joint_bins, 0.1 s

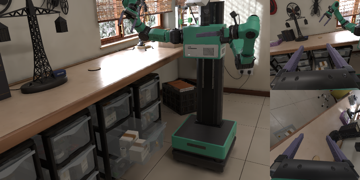R joints 89 94 -35 92 -82 97 -50, 396 -405 847, 73 8 -68, 56 -63 53, 80. L joints 54 21 9 90 109 -102 144, 497 119 808, 1 -100 -7, -100 0 -6, 80. Torso joints 546. Camera 1741 507 968, -79 -52 -32, -52 85 -8

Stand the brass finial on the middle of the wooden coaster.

122 109 132 123 116 128 110 255 128 128 128 128 128 128 128 255 128
